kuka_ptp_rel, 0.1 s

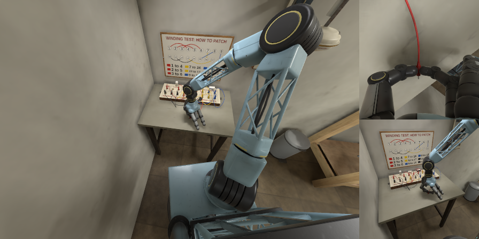R joints 34 41 48 123 -47 46 -161, 565 36 31, -10 -6 -99, -87 -47 12, 2, tips 0 -15 156, 30 111 168, 0 10 158, -30 111 168. Torso joints 445. Base. Camera 12 194 787, 58 -7 -81, -12 -99 0

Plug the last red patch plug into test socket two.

PTP_REL {A1 -1.60, A2 0.05, A3 -0.71, A4 -2.50, A5 3.52, A6 3.25, A7 4.19}
GRIP(0.0)
SET_ring({ring_x 0.0, ring_y -2.4, ring_z 1.8})
